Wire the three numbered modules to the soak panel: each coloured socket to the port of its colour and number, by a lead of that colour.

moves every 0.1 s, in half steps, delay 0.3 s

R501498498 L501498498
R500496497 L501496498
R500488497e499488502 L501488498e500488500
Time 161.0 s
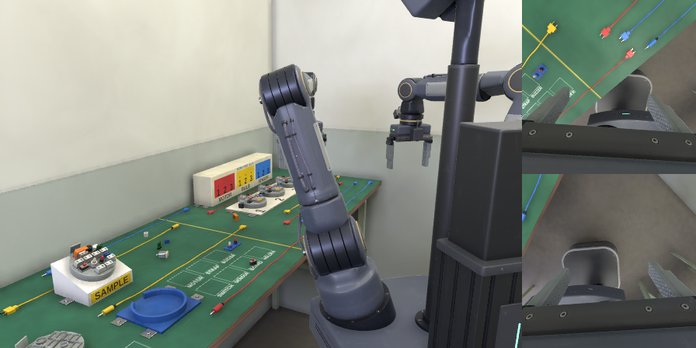C514 R610569560500600500597500522110e655506497 L527564543500600500597500523110e510506467

R500474497e499474502 L500474497e500474500
R501464498e499464502 L500464497e500464500
R501456498e499460502 L500456497e500460500
R498448499e500458500 L501446498e502458501
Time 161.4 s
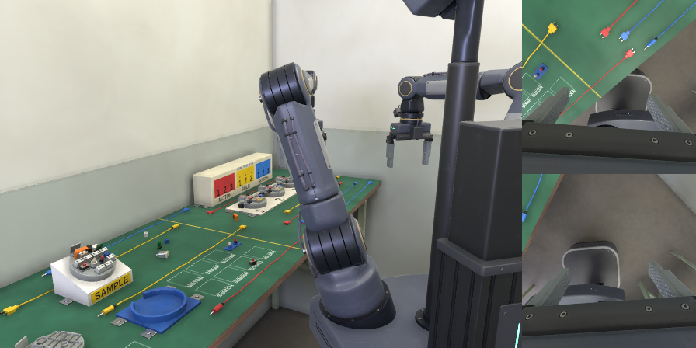C514 R610567560500600500597500522110e655505497 L527562544500600500597500523110e510505467

R500448497e500460500 L501448498e502458501
R500456497e500460500 L500456497e499460502
R501458498e499458502 L500458497e499458502
R501460498e499460502 L500460497e500460500
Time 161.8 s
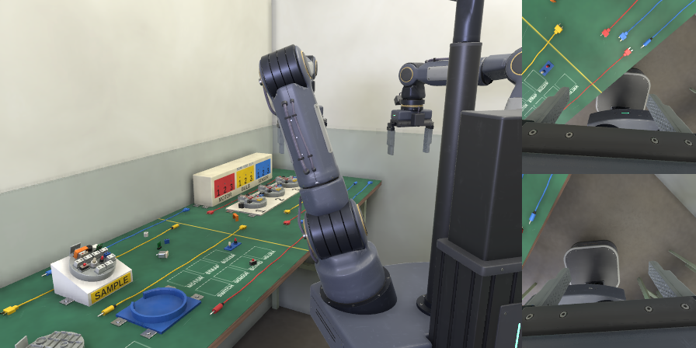C514 R610557560500600500597500522110e655496496 L527551543500600500597500523110e511496467

R501460498e499460502 L501462498e502460501
R500458497e499460502 L501458498e500460503
R500462497e499460502 L501462498e499460502
R500460497e500460503 L498460499e500460500
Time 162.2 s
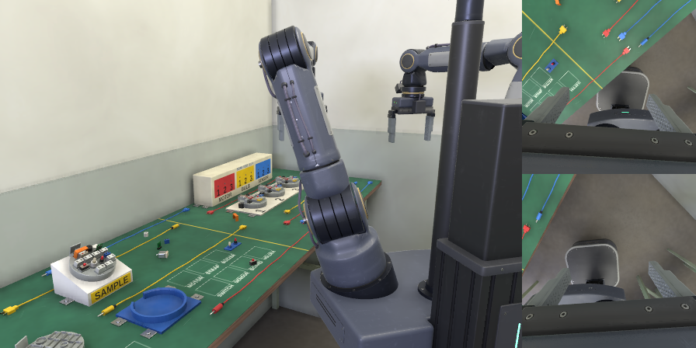C514 R610548560500600500597500522110e655488496 L527542543500600500597500523110e510488467

R501460498e500460503 L500460497e500460500
R501460498e499460502 L501460498e500460500
R501458498e499458502 L501458498e500460500
R500456497e499458502 L500456497e500458500
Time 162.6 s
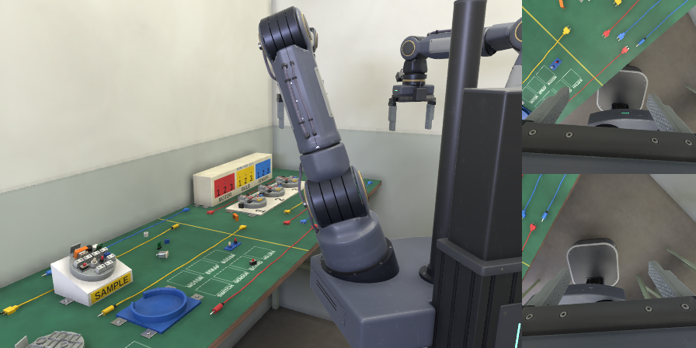C514 R610539560500600500597500522110e656479496 L527534544500600500597500523110e510479467

R500458497e499460502 L500458497e500460500
R500460497e499460502 L500462497e500460500
R501464498e499458502 L501464498e500458500
R501474498e500464503 L501474498e499462502
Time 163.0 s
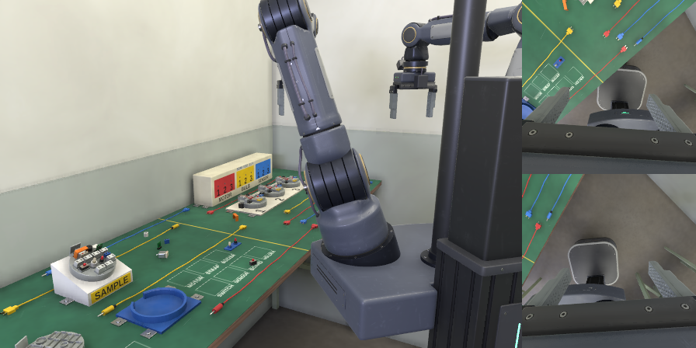C514 R610530560500600500597500522110e656470496 L527525543500600500597500523110e510470467

R500486497e500478503 L501486498e499478502
hold
L500498497
hold
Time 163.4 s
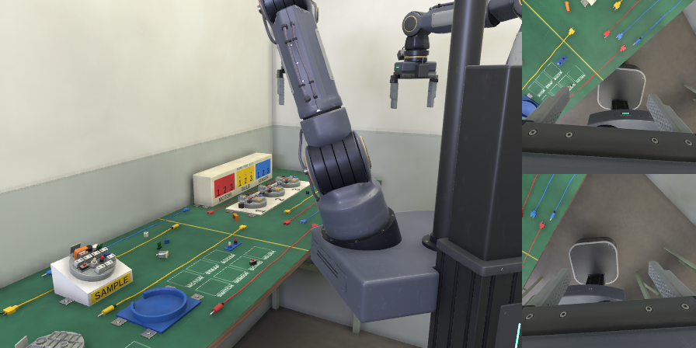C514 R610523560500600500597500522110e656461497 L527518544500600500597500523110e510461467

hold
hold
R496510507499510502460 L491510505500510500460
R490524518495520503460 L481526513500522500460
R483544530491536505460 L466548526500536500460
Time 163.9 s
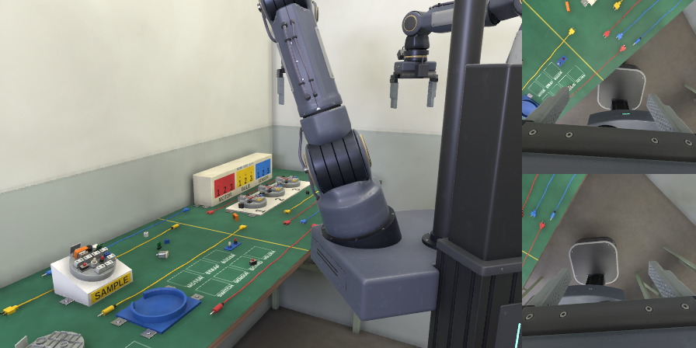C514 R610523560500600500597500522110e656460497 L527518543500600500597500523110e510460467

R477560541488550508500 L454566537500550500460
R471572548487558510460 L444578542500558500460
R469574550484560510460 L444580542502560501463
R470574553484562510460 L443582544503564500500
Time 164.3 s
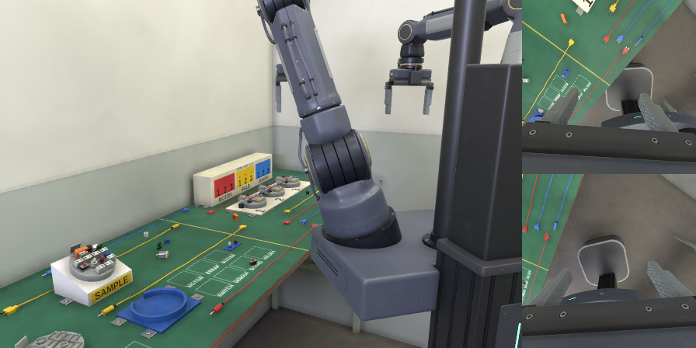C514 R607531565496600495600504502100e653461502 L521526548500600500600500502078e510461470

R470576555485562511460 L442582545503566500500
R470574553487562510468 L442580545502564501500
R470574553487562510500 L443580544502562501500
R470574555485562511500 L443582544500564500500
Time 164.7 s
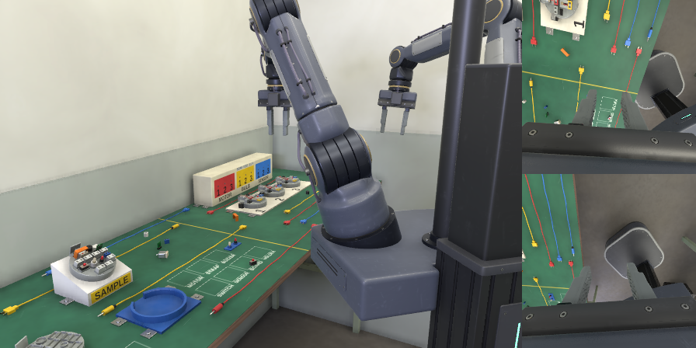C514 R600547577485598487590508456043e646466517 L509544558501600500590499456034e506465481

R470574555485562511500 L443582544500564500500
R471570554487558510500 L446578544502560501500
R474566551487554510500 L448572540502556501500
R479550538489542507500 L463554529502542501500
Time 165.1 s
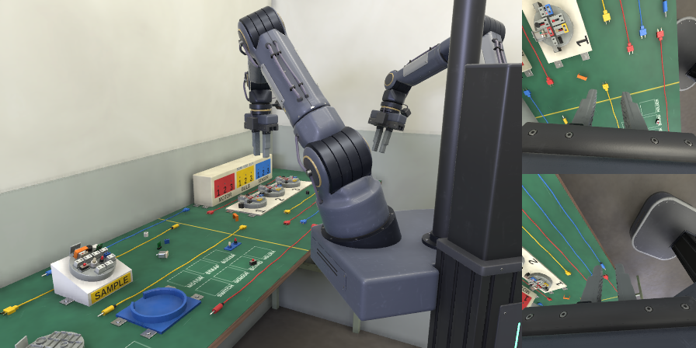C514 R594564590471595486559506420018e640475531 L496563568501600499560499420034e499475494

R488530524495528503500 L478532518503528500500
R494512511 L489514507502514501500
R499502502500504503500
R501498498 L501498498500500500500
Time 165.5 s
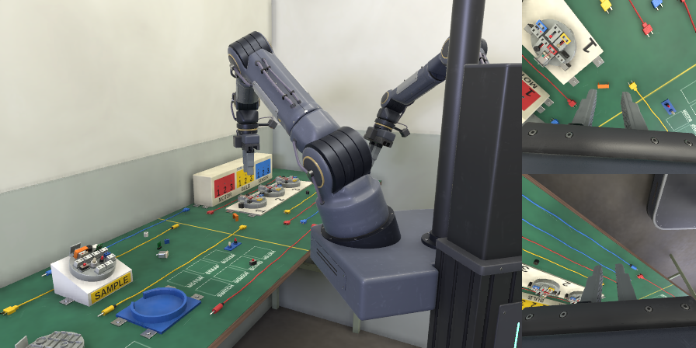C514 R588577600462592489527500404018e636484541 L486577576500600500527500404034e493487504

hold
hold
hold
hold
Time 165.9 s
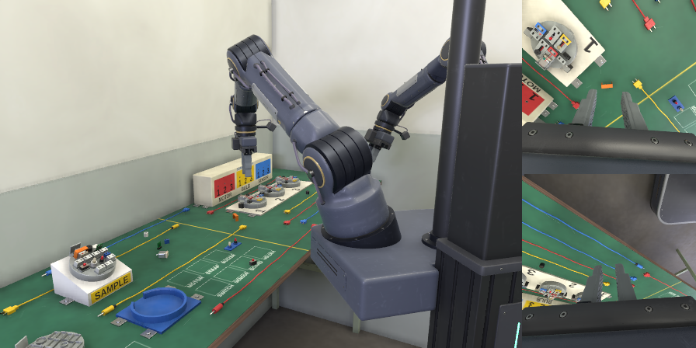C514 R588578601460591491523500403018e636486542 L485578577500600500523500403034e492489505

R503496497 L503496497
hold
L503496497
R500498497
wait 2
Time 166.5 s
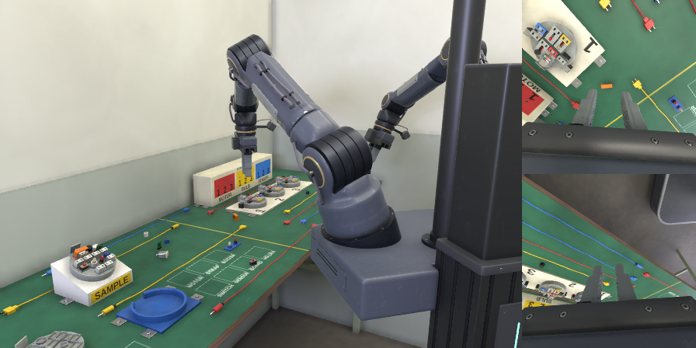C514 R588578601460591491523500403018e636486542 L485578577500600500524500403034e492488505

B501499502
B504494506
B509487513
B514481520
B518475527
B522469534
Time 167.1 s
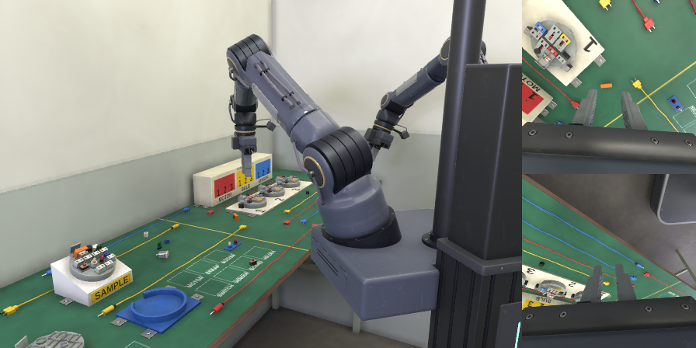C514 R587578601460591490524500403018e636485543 L485578577500600500524500403034e492488505

B526464540
B531459545
B534456550
B537452554
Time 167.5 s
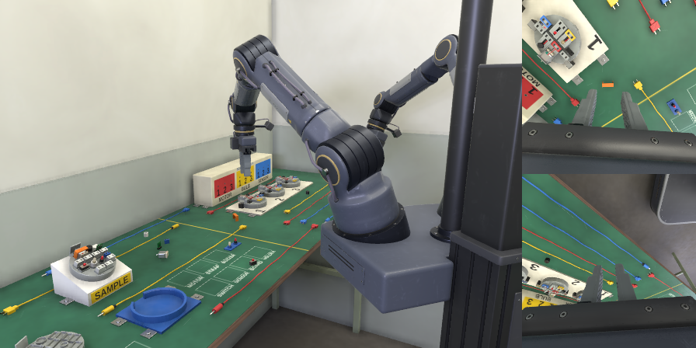C514 R584578610461591487531500405018e637486556 L484578578500600500532500405034e496488507

B539449557
R503498498 B541447559
B543445562
B543445562
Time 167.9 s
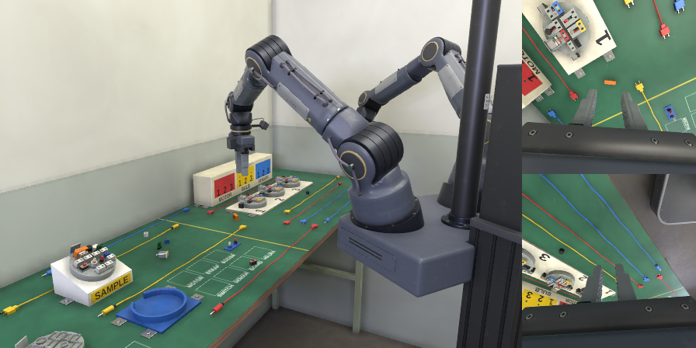C514 R576578625463591482543500410018e635486581 L481578580500600500544500410034e504488511

B544443564
B542445561
B542445562
B541447559
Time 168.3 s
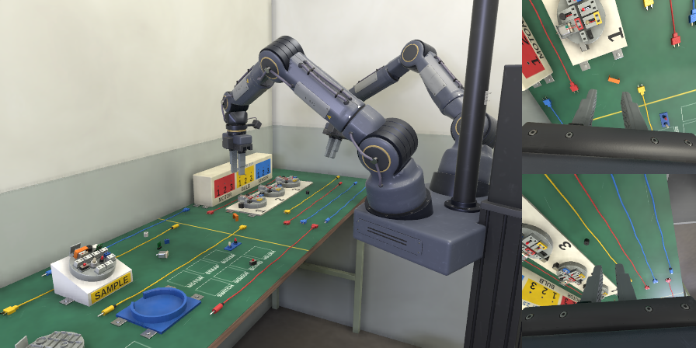C514 R561578645467591475561500421018e628486612 L477578582500600500562500421034e512488519

B538451555
B536453553
B533457548
B530460544
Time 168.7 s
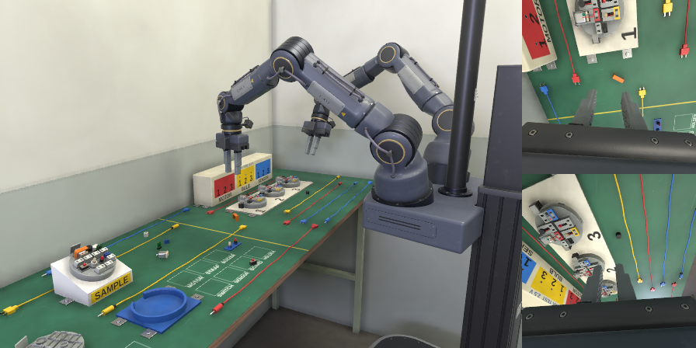C514 R544578661472591469575500433018e616485640 L473578583500600500575500434034e519488527

B525466538
B521471532
B517477526
B512483518
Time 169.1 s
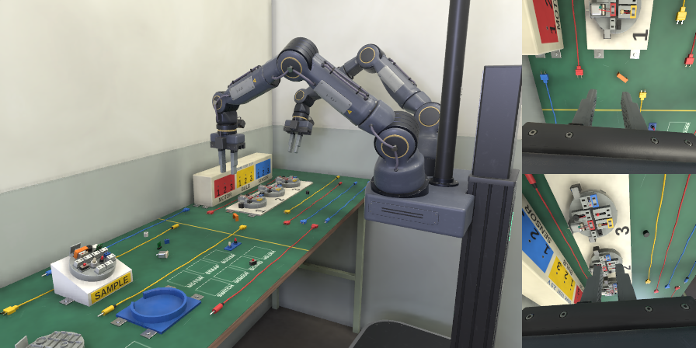C514 R528578671477591465584500445018e603485661 L469578584500600500584500446034e524488535

B507490511
hold
hold
hold
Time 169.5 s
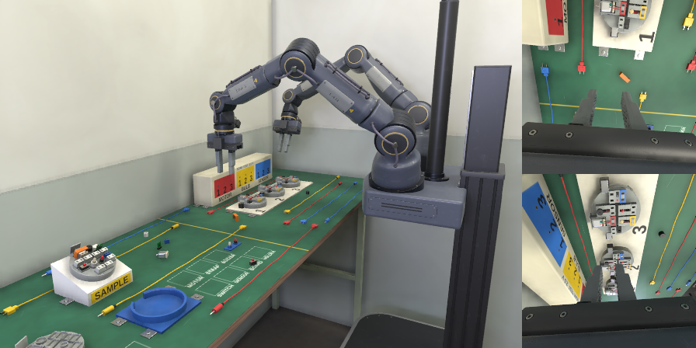C514 R519578675480591464588500452018e594485671 L467578584500600500588500453034e525488539

hold
hold
hold
hold
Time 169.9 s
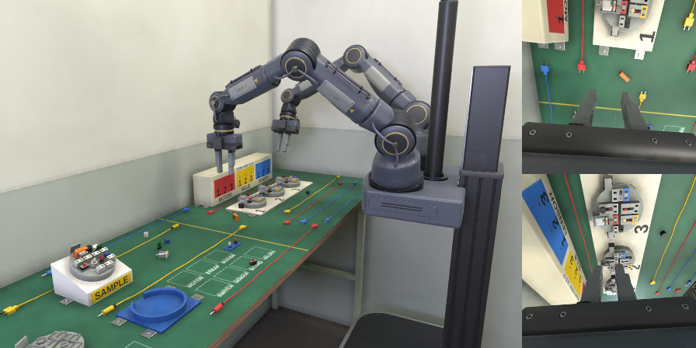C514 R518578675480591464588500453018e593485672 L467578583500600500588500453034e526488540

E498502
E484516
E464537
E450551
E456545
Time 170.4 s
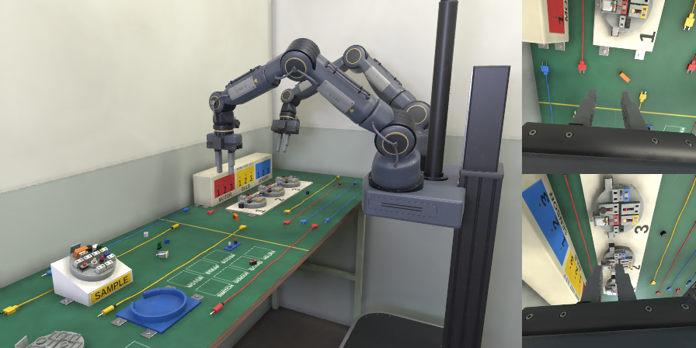C514 R518578675481591464588500453018e593485672 L467578583500600500588500453034e526488540

hold
hold
hold
hold
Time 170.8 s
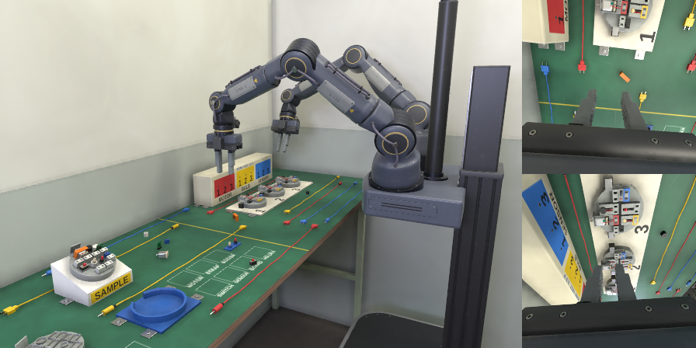C514 R518578675481591464588500453018e593485672 L467578583500600500588500453034e526488540

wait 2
R502500501 L500500500
R501508512 L493510506
R501518529 L485526514
R501532551 L469548526500502500500
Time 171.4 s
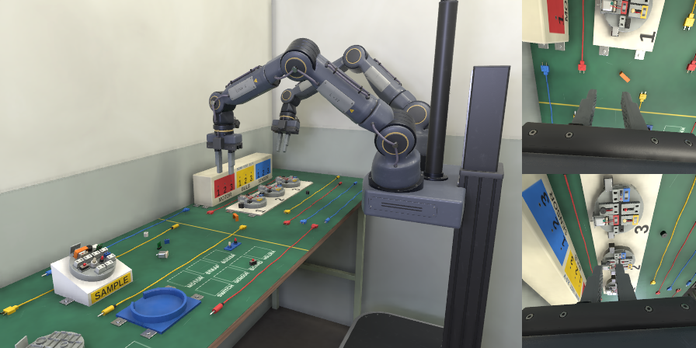C514 R518578675481591464588500453018e593485672 L467578583500600500588500453034e526488540

R499542570500502500500 L459564533
R500550582 L455572534
R501554586 L459576533500502502500
R500554582 L471574524
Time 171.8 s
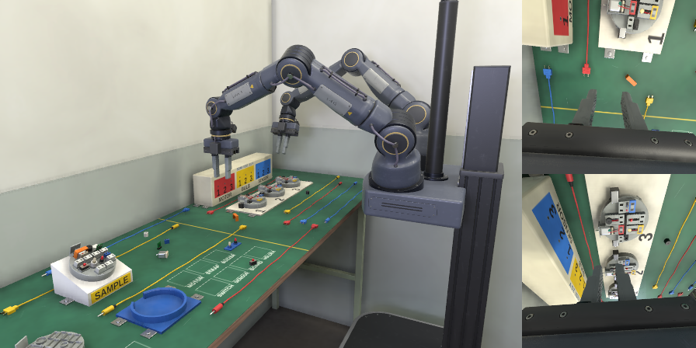C514 R517582682481591464588500453018e592490675 L463584586500600500588500453034e522494544

R499554570500502500500 L484564512
R501558551 L493548504
R501556529 L500530500
R501542514 L502514500
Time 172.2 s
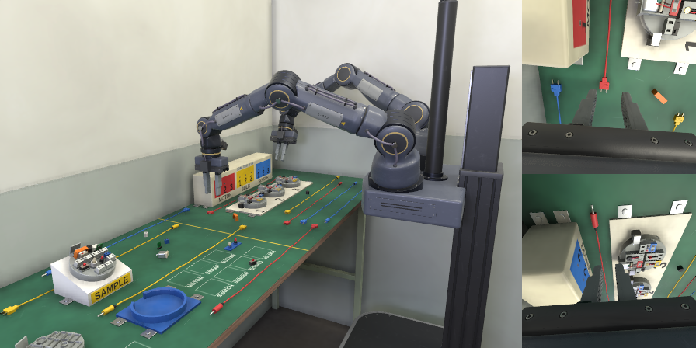C514 R517594700480591464588500452018e588504684 L454600593500600500588500452034e514511552

R501528504 L501504498500500500500
R502512500
R501504498
hold
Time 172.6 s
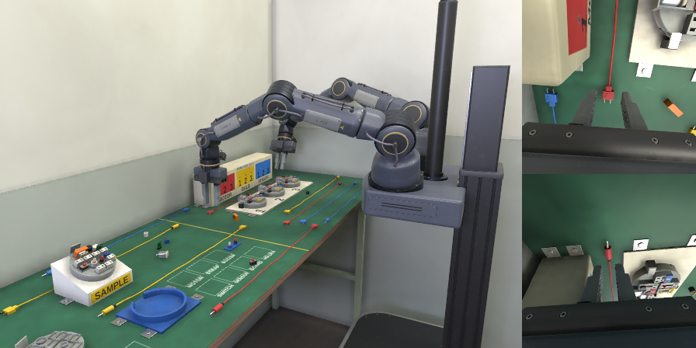C514 R517605708480591464588499452018e585517687 L453608594500600500588500452034e513516554

hold
R500508494 L501508496
R500520490502500500500 L498520492
R500528490 L498530490
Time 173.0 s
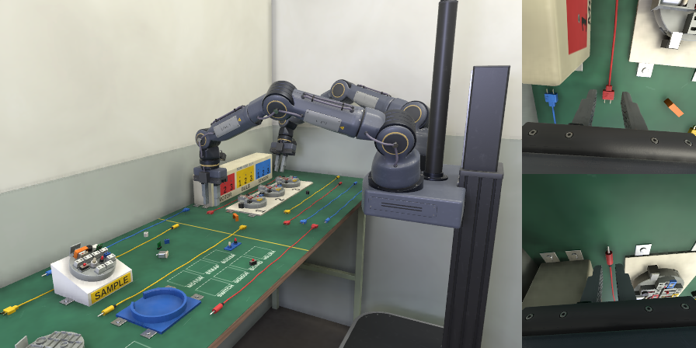C514 R517607708480591464587500452018e585518688 L453608594500600500588500452034e513516554

R500530494 L498532492
R501526496 L499524496
R501514498 L502514500
R502506500
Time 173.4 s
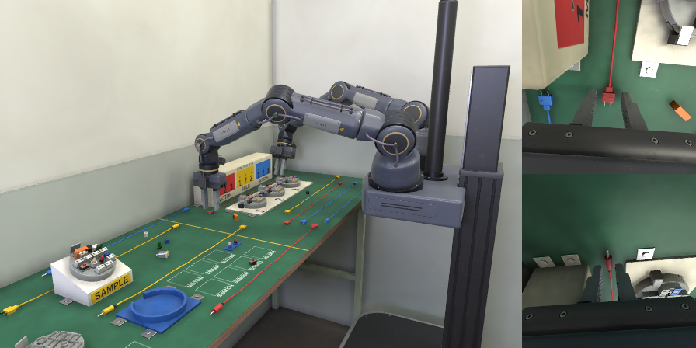C514 R516612707481591465587500452018e584520687 L453613592500600500588500452034e512519554

L501502498
hold
R504504499502500500482 L501502498500500500466
hold
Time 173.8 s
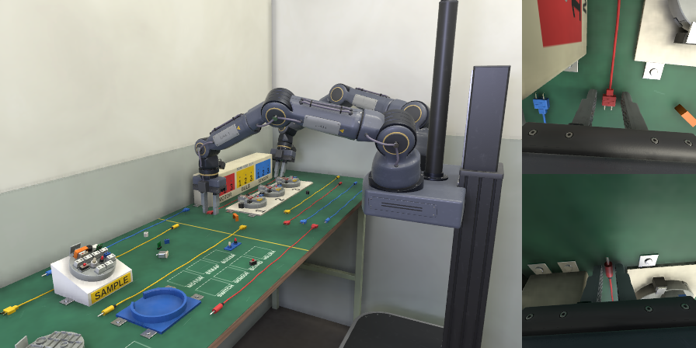C514 R516615706480591464587500452018e583522687 L452616592500600500588500452034e512521554

hold
R502504500500500500500
hold
L504502499
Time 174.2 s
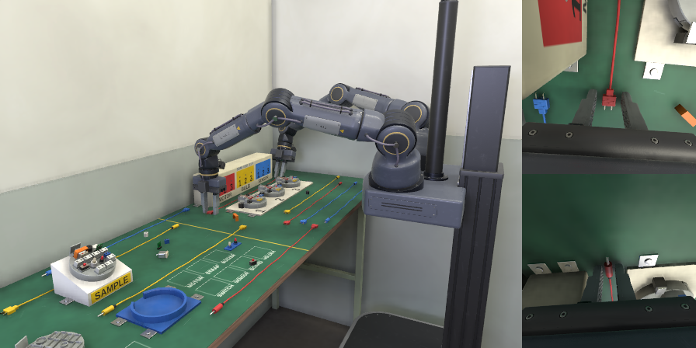C514 R516615706480592465587500452011e583522687 L452616592500600500588500452034e511522554

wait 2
R500488498 L504488499
R500470498 L504470501
R500442494 L505440503
R502420493 L507418504
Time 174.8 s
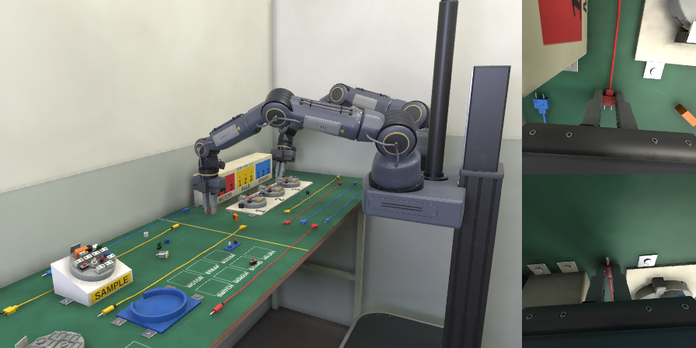C514 R516615706481592465587500452010e583522687 L452616592500600500588500452018e511522554

R502408493 L507408504
R506410492 L511410503
R530426486500502500500 L529426501500502500500
R557448481 L551448498
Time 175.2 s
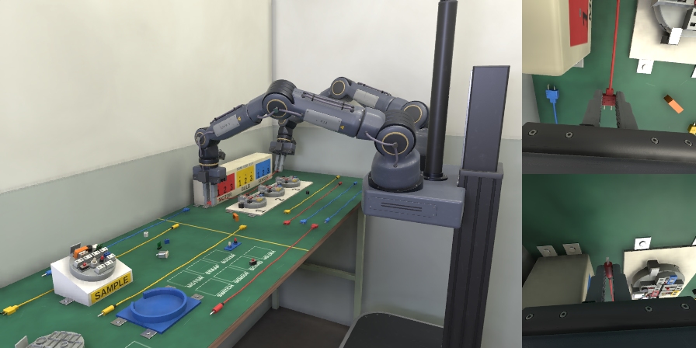C514 R516604705480592465587500451010e585514686 L453605593500600500588500452018e513514553

R587470478500504500500 L577470493500504500500
R611488474498504500500 L594488489500506500500
R623498471498506499500 L602498487500506500500
R625500471500506498500 L606500486500506498500
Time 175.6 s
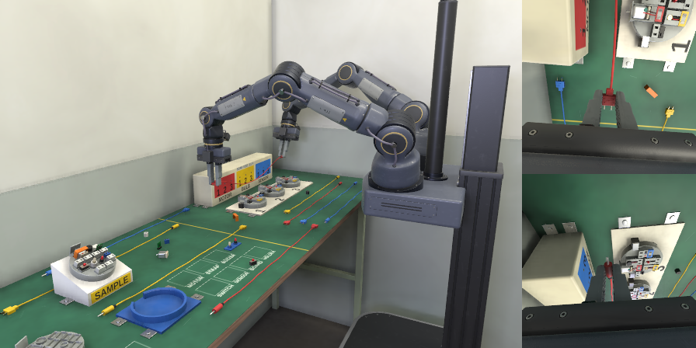C514 R520589703480592466587501451010e592498684 L457590593500600500587500451018e518501550

R624500469500504498500 L606500486500506498500
R626500468500504498500 L608500487500506498500
R625502471500506500500 L604502486500506498500
R621506472 L599506485500506500500
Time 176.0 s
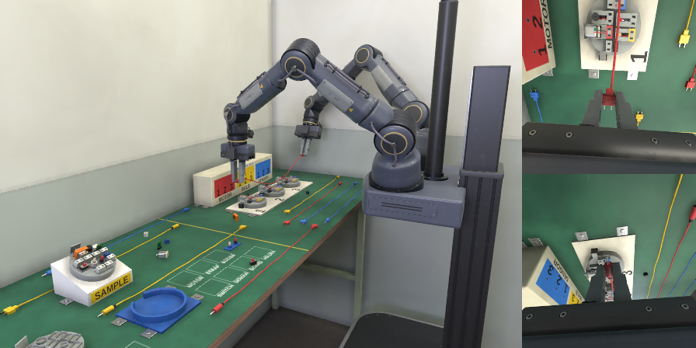C514 R547587697478591466585501447010e609483682 L480588591499600500585501447018e527487543

R596520478498504499500 L580520488500504500500
R571540486 L557540490
R550566504 L531562492500502498500
R532580515 L514572497
